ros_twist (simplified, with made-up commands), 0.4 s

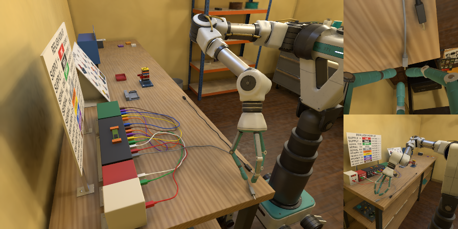R 452 165 60, 17 47 -87, -67 69 25, 20, tips 0 -16 200, 15 9 199, -14 8 199. Base. Camera 836 505 567, -28 -80 -53, -94 33 0

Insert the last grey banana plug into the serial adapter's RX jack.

twist: {linear: {x: -0.006, y: 0.005, z: -0.024}, angular: {x: -0.01, y: 0.00, z: 0.02}}
gripper: {position: 0.020}
thumb: {thumb_x: 0.000, thumb_y: 0.000, thumb_z: 0.000}
index: {index_x: 0.000, index_y: 0.000, index_z: 0.000}
middle: {middle_x: 0.000, middle_y: 0.000, middle_z: 0.000}
cmd_vel: {linear: {x: 0.000, y: 0.000}, angular: {z: 0.000}}
